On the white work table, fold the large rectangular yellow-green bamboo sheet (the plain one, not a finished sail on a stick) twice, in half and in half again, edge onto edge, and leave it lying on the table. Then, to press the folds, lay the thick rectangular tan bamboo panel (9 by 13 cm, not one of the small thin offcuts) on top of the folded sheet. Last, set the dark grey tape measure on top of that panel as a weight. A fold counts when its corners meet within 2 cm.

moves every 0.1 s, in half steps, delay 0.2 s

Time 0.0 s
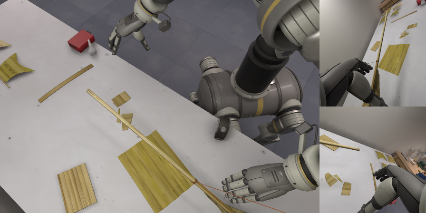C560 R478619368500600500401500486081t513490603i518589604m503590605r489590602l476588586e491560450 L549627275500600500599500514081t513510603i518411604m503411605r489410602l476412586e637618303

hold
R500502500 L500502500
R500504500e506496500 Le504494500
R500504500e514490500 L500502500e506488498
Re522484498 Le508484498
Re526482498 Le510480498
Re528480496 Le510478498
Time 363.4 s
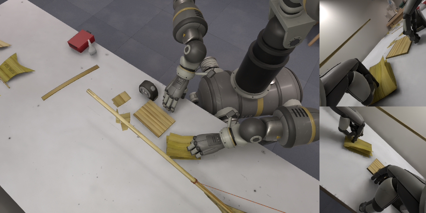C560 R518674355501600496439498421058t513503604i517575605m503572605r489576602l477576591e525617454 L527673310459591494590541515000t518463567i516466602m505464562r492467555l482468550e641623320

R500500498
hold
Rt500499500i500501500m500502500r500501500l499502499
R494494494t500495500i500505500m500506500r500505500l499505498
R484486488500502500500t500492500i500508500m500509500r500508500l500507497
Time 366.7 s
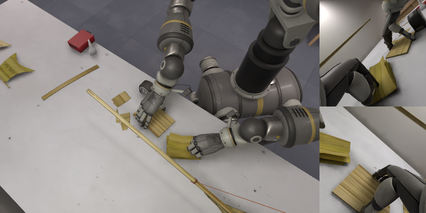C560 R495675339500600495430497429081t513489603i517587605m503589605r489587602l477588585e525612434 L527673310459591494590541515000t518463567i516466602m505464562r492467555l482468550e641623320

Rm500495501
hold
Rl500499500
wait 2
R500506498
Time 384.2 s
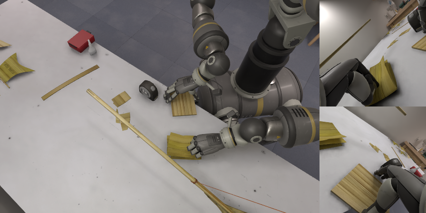C560 R522675359499600497400498491081t513480598i517597601m503601598r490599597l477588585e542630442 L527673310459591494590542515000t518463567i516466601m505464562r492467555l482468550e641623320

R500488500t500501500m500498501 Li500502499
R500476500i500495502m500498501r500497502l499497502e488492500
R498460502500498502500t499504502i500487505m500495503r500493504l499492505e482488504 Li501503499
R498450506498492504500t499507504i500485504m500492505r500490505l500490506e480488512 Li501504499
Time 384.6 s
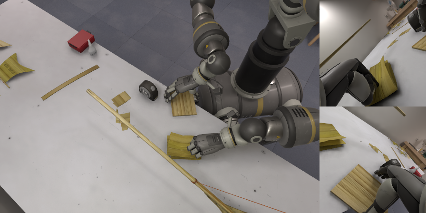C560 R522671359498600497400498491081t513481598i517593602m503599600r490598598l477590584e540629442 L527673310459591494590542515000t518463567i516466601m505464562r492467555l482468550e641623320

R498452516496484510500t500510505i500488501m500489504r500489503l500491504 Li501504498
R500462528494476516500t500509504i500493499m500488503r500489501l500492503 Li500504498
R498470532494470518500t500509503m500488501r500489500l500491503
R498476530494470518500t500509501i501495499m500490500r500489500l500491502 Li500502499
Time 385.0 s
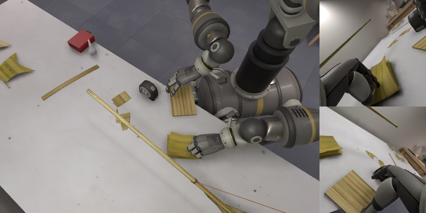C560 R522662362491599493402490480080t513490603i517577606m503588605r490586602l477579590e536627449 L527673310459591494590542515000t518463567i516468601m505464562r492467555l482468550e641623320

R500476530494470518500t500507501i501493500m500490500r500489500l500493501
R500476530494470518500t500507500i500494500m500490500r500489500l500495500e475476562 L502512500
R498478532494470518500t500508500i500495500m500489500r500493500l500497500e477472564 L496512506
R498478530492470516500t500510500i500495500m500493500r500495500e483470564 L488512510i500501499
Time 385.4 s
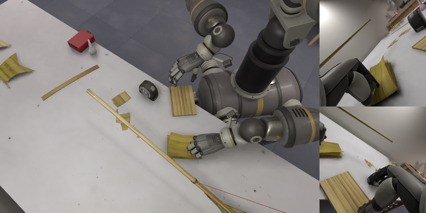C560 R521656369480597486412476459061t513499605i518570605m503575605r490572602l477569592e531623462 L526673310459591494590542515000t518463567i516468601m505464562r492467555l482468550e641623320

R498476530492472516500t500511500m500495500r500496500l500499500 L484512516
R498478532494472516500t500501500i500499500m500499500 L480512518i499498501
R498484526496478514500t500505500i500496500m500497500 L480512516
R498488516496484510500t500501500i500499500 L478510516
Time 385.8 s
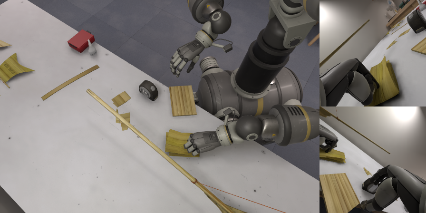C560 R521651376471592474429461441045t513509605i518566605m503567605r490566602l477567592e528616477 L522673313459591494590541515000t518463567i517471599m505464562r492467555l482468550e638626322

R498494506t500505500 L478512518i499496502
Rt500504500i500499500 L478512518
R498502500500500500500t500501500i500501500 L480512516i498495503
Rt500501500 L480510516
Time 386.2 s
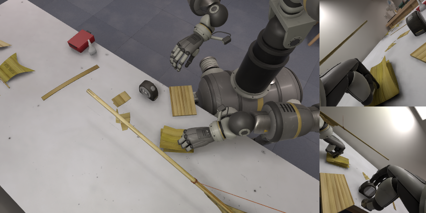C560 R521649378470591471433458438039t513513605i518564605m503565605r490566602l477567592e527614481 L518673317459591493590541515000t518463567i517471599m505464562r492467555l482468550e634629325

Ri500501500 L480510516
L482512514
L490512508i498496502
hold
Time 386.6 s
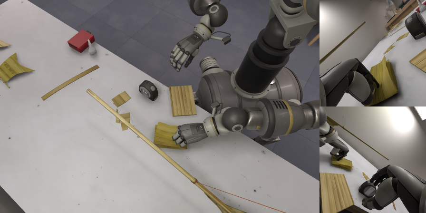C560 R520649378469591471433458438039t513513605i518565605m503565605r490566602l477567592e528614482 L514673319459591493590541515000t518463567i516468601m505464562r492467555l482468550e631632327

L500512502
Li498496501
hold
R500502500502498500500 Li498496502
R500502500504498502500 Li498496502
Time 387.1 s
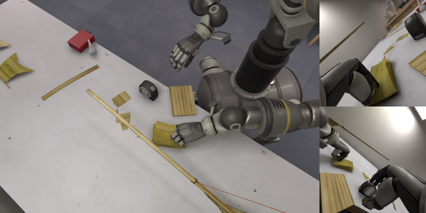C560 R520649378469591471433458438039t513513605i518565605m503565605r490566602l477567592e528614482 L514673320459591493590541515000t518463567i516467601m505464562r492467555l482468550e630633327

R500504502506496504500 Li498497502
R498506504508492506500 Li498497501
R498508504512488508500e500498504
R498510506516486510500e502502504
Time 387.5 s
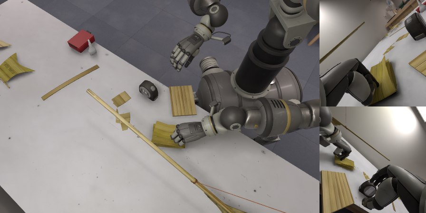C560 R520650378467591475438459433039t513513605i518565605m503565605r490566602l477567592e527613482 L514673320459591494590541515000t518463567i516467602m505464562r492467555l482468550e630633327

R500512508518484512500e502500504
R498512508520482514500e500496506
R498514508524478516500e500496506
R498516510526476516500e500498506
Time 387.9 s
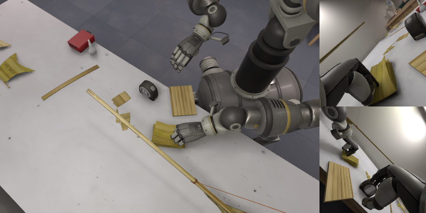C560 R520652380462591482449464422039t513513605i518565605m503565605r490566602l477567592e527613483 L514673320459591494590541515000t518463567i516466601m505464562r492467555l482468550e630633327

R498516512528474518500e500498508 Li499498501
R498516514528470522500e500496510
R498516514528468524500e500494510 Li499499501
R496516514530466524500e500496510
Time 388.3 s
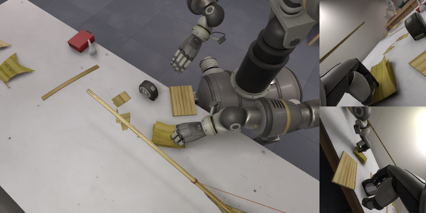C560 R520656384450586493475478406039t513513605i518565605m503565605r490566602l477567592e527613484 L514673320459591494590541515000t518463567i516466601m505464562r492467555l482468550e630633327

R496516514532462524500e502496510 Li499499500
R496516512532460526500e502494510
R496514512532458528500e502494510
R496514512532456530500e502496512 Li499498501
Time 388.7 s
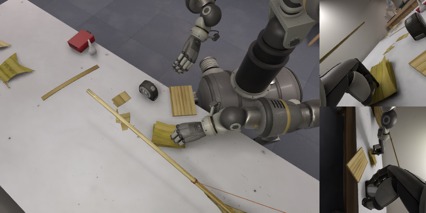C560 R519659386437578496501496400039t513513605i518565605m503565605r490566602l477567592e527611487 L514673320459591493590541515000t518463567i516467601m505464562r492467555l482468550e630633327

R496512512530454530500e500496512 Li499499501
R496510512528452532500e500494512
R494510510528452532500e502492512 Li499500500
R496510508528452532500e502494510
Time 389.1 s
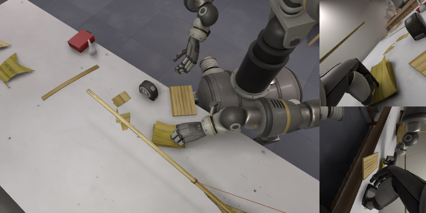C560 R518661389423563488533523408039t513513605i518565605m503565605r490566602l477567592e528610489 L514673320459591494590541515000t518463567i516466601m505464562r492467555l482468550e630633327

R496508506526450534500e502494512
R496508506522450534500e502494514
R496506504522450534500e502494512
R498504502520450534500e502494512
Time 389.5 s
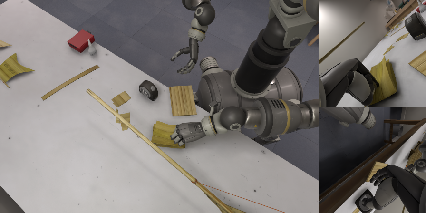C560 R517662390417547469554550432039t513513605i518565605m503565605r490566602l477567592e528609492 L514673320459591494590541515000t518463567i516467601m505464562r492467555l482468550e630633327

R500502502518450532500e502492512
R502502502516450532500e502494512 Li500501500
R502502500514452534500e502494510
R502502500512454532500e502494510
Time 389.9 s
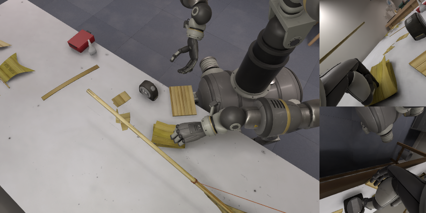C560 R518662389426531441558574467039t513513605i518565605m503565605r490566602l477567592e529607495 L514673320459591493590541515000t518463567i516467601m505464562r492467555l482468550e630633327

R504502500512456532500e502494510
R504502500510456532500e502496510
R504500500508458530500e502494510
R504498500506462528500e504494510 Li499499500
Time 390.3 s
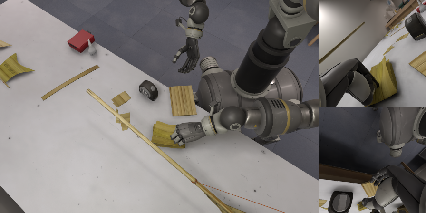C560 R519662389443521421545589491039t513513605i518565605m503565605r490566602l477567592e529606497 L514673320459591494590541515000t518463567i516467601m505464562r492467555l482468550e630633327

R506498500504464526500e504496508
R506500500504466526500e502496508
R506500500504470524500e502496506 Li499499501
R506498500502472522500e502496506
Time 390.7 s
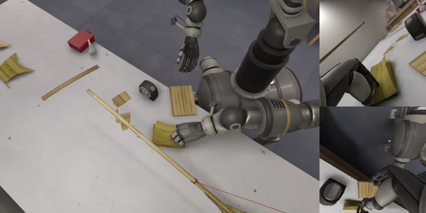C560 R521661389460515410529596503039t513513605i518565605m503565605r490566602l477567592e530605499 L514673320459591494590541515000t518463567i516467601m505464562r492467555l482468550e630633327

R506500500502474520500e502496506
R502500502502478518500 Li499499500
R502500502502482516500e502498506
R502500500500484514500 Li499498500
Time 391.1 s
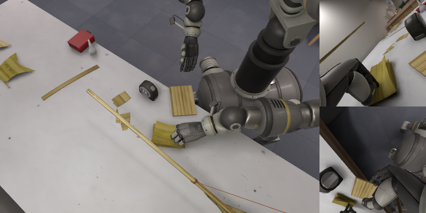C560 R523661389476512404513599509039t513513605i518565605m503565605r490566602l477567592e530604500 L514673320459591494590541515000t518463567i516467602m505464562r492467555l482468550e630632327

R504500500500486510500e502500504 Li499497501
R500498500500490508500
R502500500500494506500
R500500500500496504500 Li499498501
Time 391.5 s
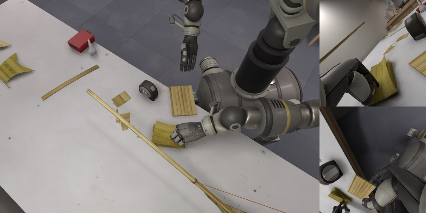C560 R524661389486510402503599510039t513513605i518565605m503565605r490566602l477567592e530604501 L514673320459591494590541515000t518463567i516466601m505464562r492467555l482468550e630633327

hold
Li499499501
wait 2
R498512496t500503500i500497500m500497500r500497500l500498500 Li499499500
R496524492t500505499i500498500m500499500r500496500l500496500
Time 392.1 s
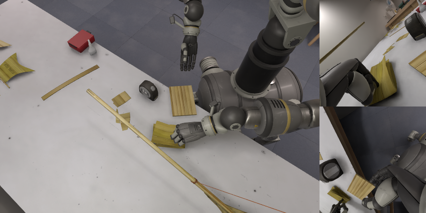C560 R524660389487510401501599510039t513513605i518565605m503565605r490566602l477567592e530603501 L514673320459591494590541515000t518463567i516467601m505464562r492467555l482468550e630633327

R496540484t501516497i500492499m500496500
R494552480t500502500i500498500m500498500l500499500
R494552476t500508499i500495499m500497500l500499500e494524464
R492542476t499494501i500502500m500499500e494520464
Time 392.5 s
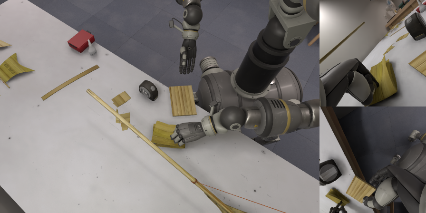C560 R523667386487510401502599510026t513522603i518560605m503562605r490562602l477564592e530608496 L514673320459591493590541515000t518463567i516467601m505464562r492467555l482468550e630633327

R494528474
R496516474 Li499500500
R494508472
R494506472 Li500501500
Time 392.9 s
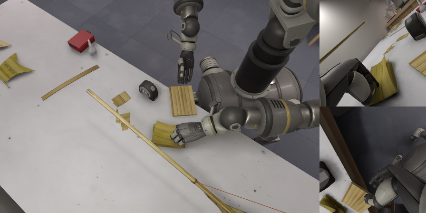C560 R522675380487510401501599510029t512519604i518561605m503561605r490562602l477563592e529612490 L514673320459591493590541515000t518463567i516467601m505464562r492467555l482468550e630633327

R496504472
R496502472 Li500501500
R496504476
R498502478
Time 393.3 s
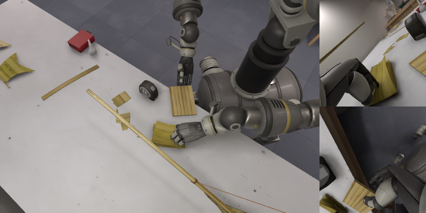C560 R521676375487510401501599510030t512518604i518561605m503561605r490562602l477563592e528613484 L514673320459591493590541515000t518463567i516467601m505464562r492467555l482468550e630633327

R498502488
hold
hold
Rt500501500m500499500r500499500 Li500499500
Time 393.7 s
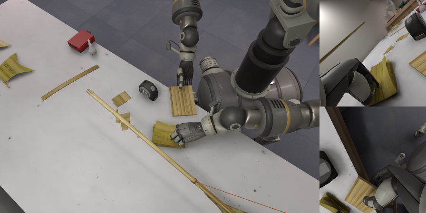C560 R521676371487510401502599510030t512518604i518561605m503561605r490562602l477563592e527614481 L514673320459591494590541515000t518463567i516468601m505464562r492467555l482468550e630633327

Rt500504500i500497500m500496500r500495500l500496500
hold
Rt500504500i500496500m500496500r500495500l500496500 Li499499501
Rt500503500i500497500m500496500r500495500l500495500
Rt500503500i500497500m500496500r499495500l500495500
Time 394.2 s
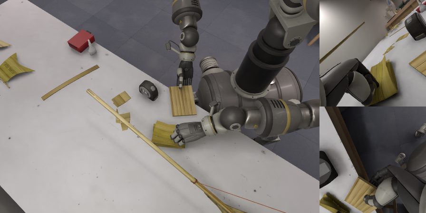C560 R521676371487510401501599510023t512522604i518558605m503557605r490557602l477559592e527614481 L514673320459591494590541515000t518463567i516467601m505464562r492467555l482468550e630633327

Rt500503500i500497500m500496500r499495500l500495500
Rt500503500i500497500m500496500r500495500l500495500
Rt500503500i500497500m500496500r500495500l500495500
Rt500504500i500497500m500496500r500495500l500495500 Li499498501
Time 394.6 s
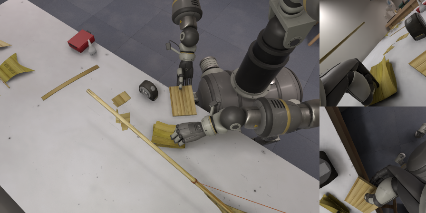C560 R521676371487510401501599510015t512525604i518554605m503551605r489550602l477553592e527614481 L514673320459591494590541515000t518463567i516467601m505464562r492467555l482468550e630633327

Rt500504500i500497500m500495500r500495500l500494500
Rt500504500i500497500m500495500r500495500l500494500 Li499497501
Rt500504500i500496500m500495500r500495500
Rt500504500m500495500r500500499 Li499496501
